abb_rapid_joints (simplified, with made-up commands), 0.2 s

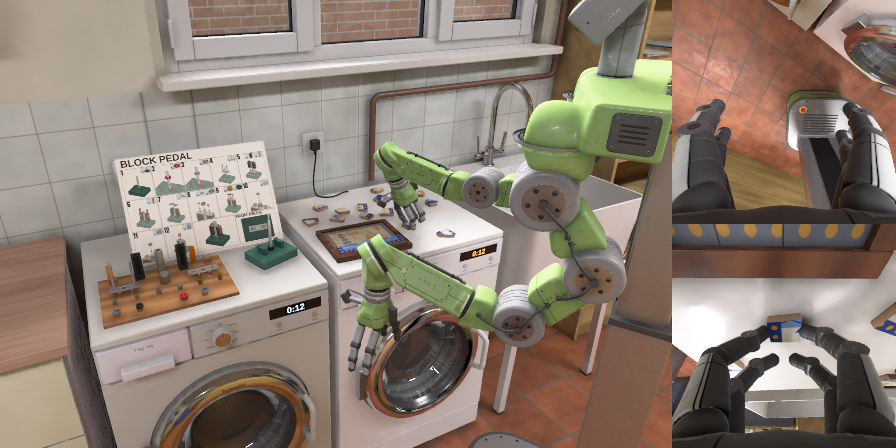R joints 3 20 51 30 99 147 144, 562 -313 872, -21 -33 -92, 84 -55 0, 30, tips 18 -22 147, 18 24 146, -18 13 144, -18 -14 144. L joints 11 -38 65 84 57 -144 135, 380 257 810, 0 0 -100, 0 -100 0, 126, tips 18 74 147, 18 -74 147, -18 -74 147, -18 74 147. Torso joints 668. Base. Camera -82 1109 1603, 50 -75 -43, -83 -55 -1
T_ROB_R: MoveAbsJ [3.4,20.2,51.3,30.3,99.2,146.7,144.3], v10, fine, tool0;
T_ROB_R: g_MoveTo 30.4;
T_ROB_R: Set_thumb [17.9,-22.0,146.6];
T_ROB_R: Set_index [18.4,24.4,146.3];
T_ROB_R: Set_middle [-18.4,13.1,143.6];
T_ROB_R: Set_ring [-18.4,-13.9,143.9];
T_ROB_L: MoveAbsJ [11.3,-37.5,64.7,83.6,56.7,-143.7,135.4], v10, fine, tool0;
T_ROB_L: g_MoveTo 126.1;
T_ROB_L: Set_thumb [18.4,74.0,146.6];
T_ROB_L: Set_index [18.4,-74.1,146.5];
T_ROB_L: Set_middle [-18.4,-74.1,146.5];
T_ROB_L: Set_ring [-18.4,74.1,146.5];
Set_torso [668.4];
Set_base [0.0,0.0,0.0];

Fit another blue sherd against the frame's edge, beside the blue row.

T_ROB_R: MoveAbsJ [3.4,20.0,52.4,29.6,98.4,147.5,143.5], v30, fine, tool0;
T_ROB_R: g_MoveTo 14.7;
T_ROB_R: Set_thumb [18.9,-6.0,141.6];
T_ROB_R: Set_index [18.4,2.4,139.3];
T_ROB_R: Set_middle [-18.4,1.1,139.6];
T_ROB_R: Set_ring [-18.4,-1.9,139.9];
T_ROB_L: MoveAbsJ [11.3,-37.6,64.8,83.7,56.7,-143.7,135.4], v10, fine, tool0;
Set_base [0.2,0.2,0.0];
